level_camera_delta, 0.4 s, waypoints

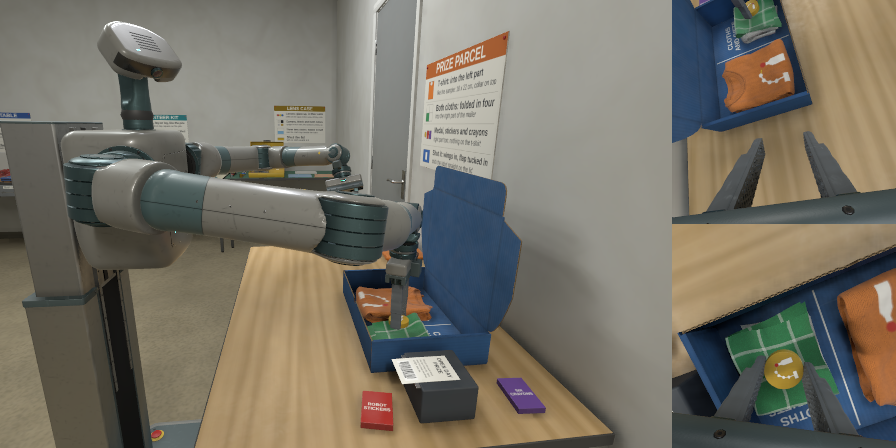R 161 463 830, 0 100 0, 38 0 92, 48. L 61 331 1251, 20 87 -44, -98 21 -4, 52. Base. Camera 1302, 0 26 97, 100 -1 0

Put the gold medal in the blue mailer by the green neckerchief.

R502534503500500499496 L500500500500500500500 B500500500
